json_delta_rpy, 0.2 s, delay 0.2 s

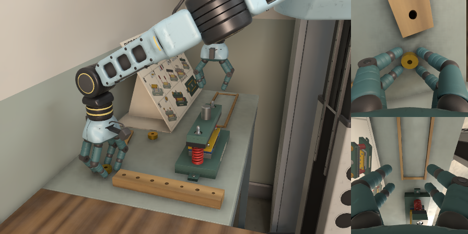R 275 -129 937, 0 0 -100, -96 27 0, 56, tips 18 -36 131, 19 36 131, -19 36 131, -19 -36 131. L 562 210 837, 0 0 -100, 62 78 0, 21, tips 19 19 131, 19 -19 131, -19 -19 131, -19 19 131. Base. Camera 376 906 1273, 2 -92 -40, -100 -2 -1

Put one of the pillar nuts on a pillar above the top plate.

{"right": {"grip": 0.51}, "left": {"grip": 0.03, "thumb": {"thumb_x": 0.0, "thumb_y": -4.4, "thumb_z": 0.0}, "index": {"index_x": 0.0, "index_y": 4.2, "index_z": 0.0}, "middle": {"middle_x": 0.0, "middle_y": 3.5, "middle_z": 0.0}, "ring": {"ring_x": 0.0, "ring_y": -3.4, "ring_z": 0.0}}}
